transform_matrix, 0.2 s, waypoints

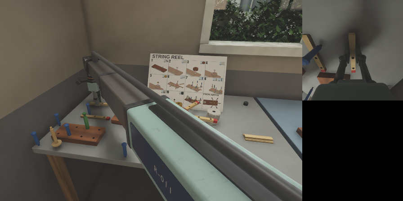R 609 -737 24, 0 0 -100, 4 -100 0, 15. Base. Camera 192 23 494, 13 -86 -49, -99 -15 0
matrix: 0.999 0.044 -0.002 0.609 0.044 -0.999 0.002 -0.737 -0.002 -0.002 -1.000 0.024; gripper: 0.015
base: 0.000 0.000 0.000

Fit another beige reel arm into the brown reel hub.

matrix: 1.000 0.017 -0.002 0.583 0.017 -1.000 0.002 -0.721 -0.002 -0.002 -1.000 0.060; gripper: 0.008
